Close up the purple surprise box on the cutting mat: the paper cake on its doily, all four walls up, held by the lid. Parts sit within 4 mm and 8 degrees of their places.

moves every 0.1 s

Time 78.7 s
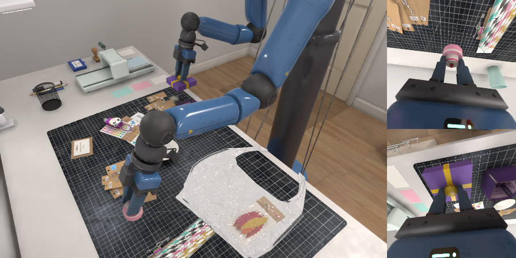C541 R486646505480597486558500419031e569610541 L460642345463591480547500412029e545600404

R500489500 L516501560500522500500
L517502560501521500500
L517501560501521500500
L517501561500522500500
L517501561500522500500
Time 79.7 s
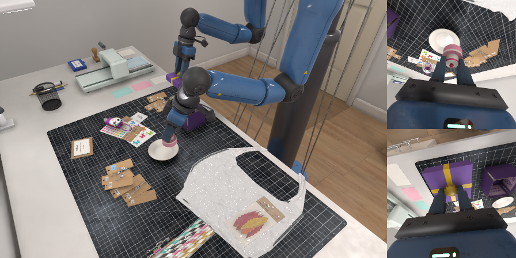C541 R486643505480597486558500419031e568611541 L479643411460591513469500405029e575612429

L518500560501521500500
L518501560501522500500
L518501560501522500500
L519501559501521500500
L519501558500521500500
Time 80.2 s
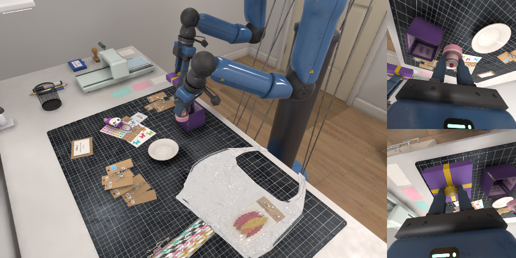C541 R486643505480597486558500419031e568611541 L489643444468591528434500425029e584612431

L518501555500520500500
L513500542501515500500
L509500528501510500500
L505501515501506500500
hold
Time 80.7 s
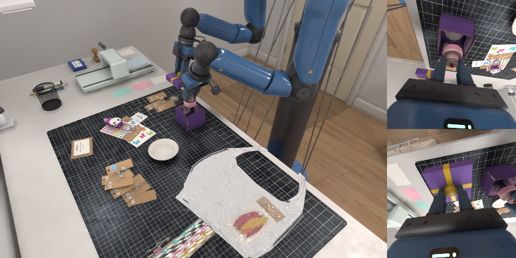C541 R486643505480597486558500419031e568611541 L495643463476591534418500443029e586612431

hold
hold
hold
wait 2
L501510498
L501521497
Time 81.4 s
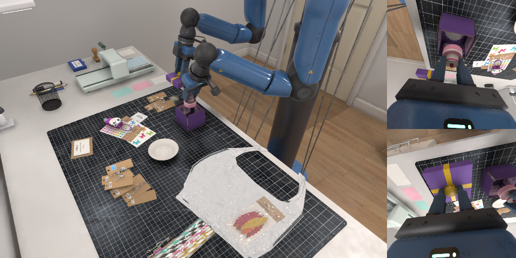C541 R486643505480597486558500419031e568611541 L495645463476591535418500443029e586612431

L501532498
L501537499500499500500
L501534500
L500526500
L500518500
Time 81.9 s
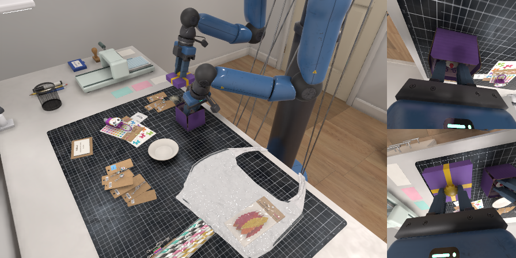C541 R486643505480597486558500419031e568611541 L496662463476591535418500443029e589612430

L501510500
L501504500
L500501500500500500510
hold
hold
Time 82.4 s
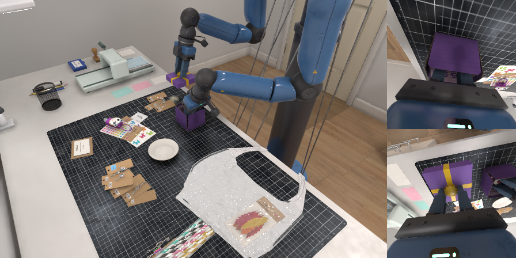C541 R486643505480597486558500419031e568611541 L496665463476591535418500443029e589612430

hold
hold
hold
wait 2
L500488500
L500475500500500500521
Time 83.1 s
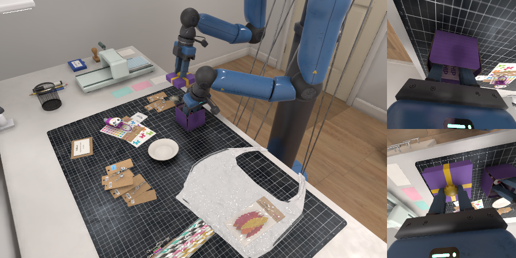C541 R486643505480597486558500419031e568611541 L496661463476591535418500443039e589612430

L499465501
L497460504
L494468510
L491482514
L493492510
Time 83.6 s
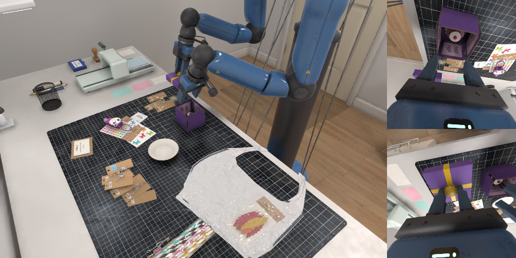C541 R486643505480597486558500419031e568611541 L493646467476591535418500443060e584612431

hold
hold
R501499500
hold
hold
hold
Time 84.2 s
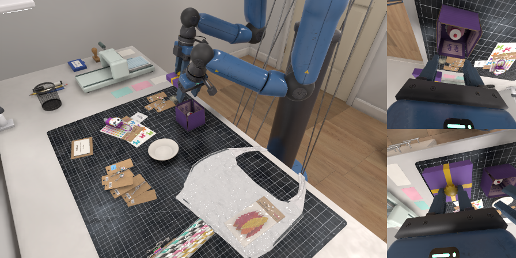C541 R486643505480597486558500419031e568611541 L493646467476591535418500443060e583612431

L503498490500500501500
R501500498 L506495477499500502500
R503500488 L510491464499500503500
R506500477 L512489455499500504500
R508500464 L514488451499500504500
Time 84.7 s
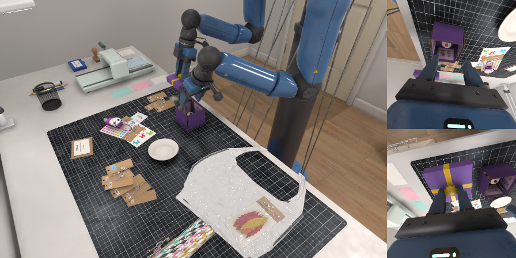C541 R487643500480597486558500419031e567611542 L497642453472590534418496443060e590612431

R510500454 L514488450498500504500
R511501451 L513488449498500505500
R512500450 L513488449498500505500
R512500450 L514488450498500504500
R511500452 L513489453498500503500
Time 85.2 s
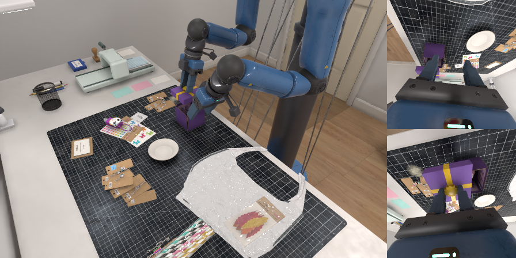C541 R493643473480597486558500419031e556612538 L504636425464588532419487443060e594611437

R509500462500501500500 L510491463498500503500
R506500473 L507494475499500502500
R503500487499500499500 L503497487
R501500497
hold
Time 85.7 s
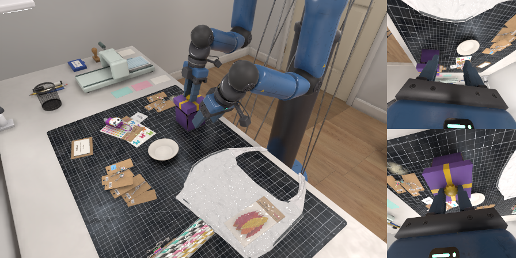C541 R496644461481597486557500418031e551612531 L507633413461587531419484443060e591611438

hold
hold
hold
hold
R500501500
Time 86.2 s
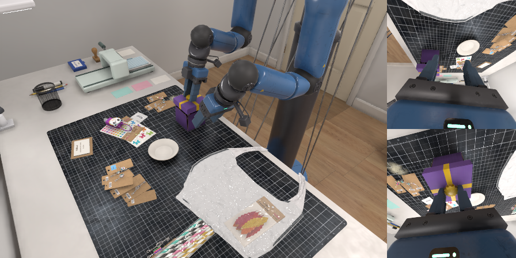C541 R496644461481597486557499418031e551612531 L507633413461587531419484443060e591611438

R499503500
R498504499
R498505499
R499505500
R501506500
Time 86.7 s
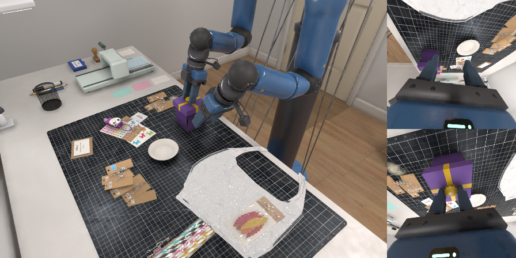C541 R495646461481597486557499418031e551612532 L507633413461587530419484443060e591611438

R501506500
R501505500
R501505501
R501505501
R500505500
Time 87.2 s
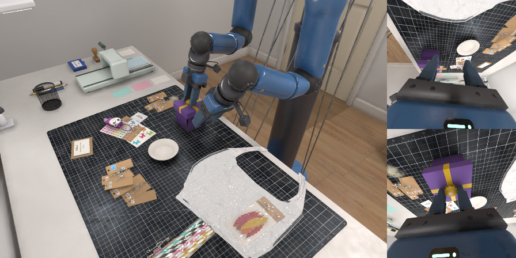C541 R496649461481597486557500418031e552612533 L507633413461587530419484443060e591611438

R500505500
R501505500
R501505500
R500505500
R500504500
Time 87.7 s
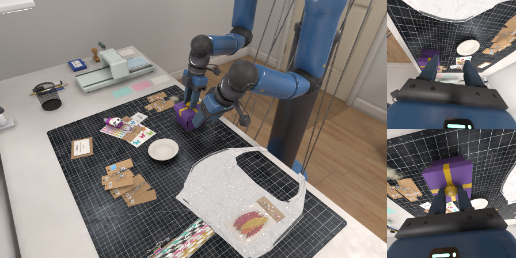C541 R496652461480597486557500418031e552612533 L507633413461587530419484443060e591611438

R500500500
hold
hold
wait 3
R500500500500500500521
hold
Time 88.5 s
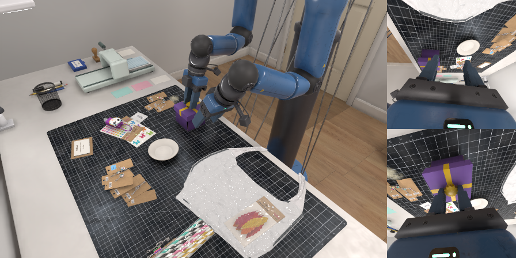C541 R496652461480597486557500418031e552612533 L507633413461587530419484443060e591611438

hold
hold
hold
hold
R500496501
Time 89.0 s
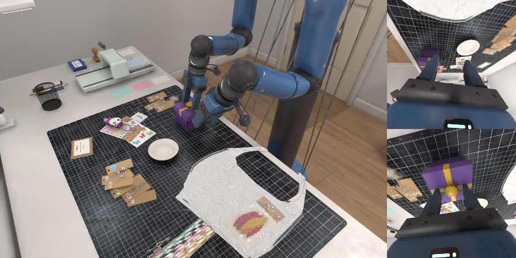C541 R496652461480597486557500418052e552612533 L507633413461587530419484443060e591611438

R500485502
R500475507
R501475526
R501481542
R501487540
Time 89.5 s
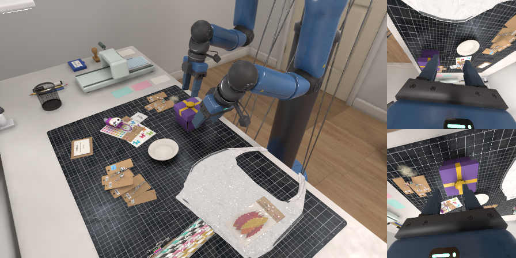C541 R496641471480597486557499418052e555612537 L507633413461587531419484443060e591611438

R501492529
R501496515
R500499504
hold
hold
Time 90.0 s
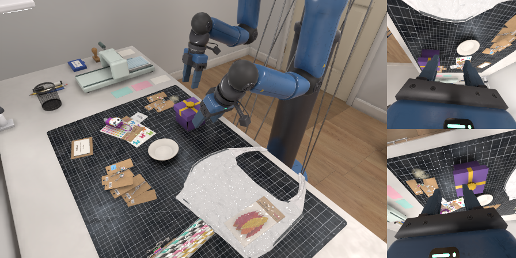C541 R496639479480597486557499418052e559612541 L507633413461587531419484443060e591611438

hold
hold
hold
hold
hold
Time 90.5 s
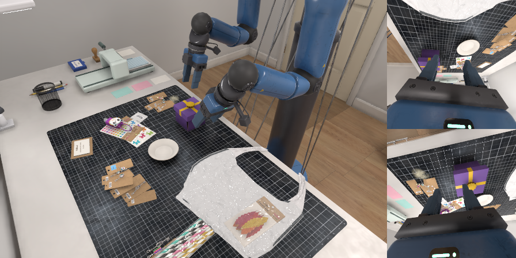C541 R496639479480597486557500418052e559612541 L507633413461587530419484443060e591611438

hold
hold
hold
hold
hold
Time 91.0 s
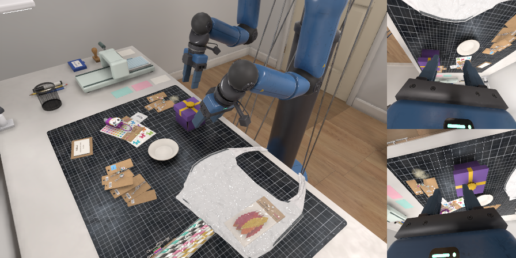C541 R496639479480597486557500418052e559612541 L507633413461587530419484443060e591611438

done
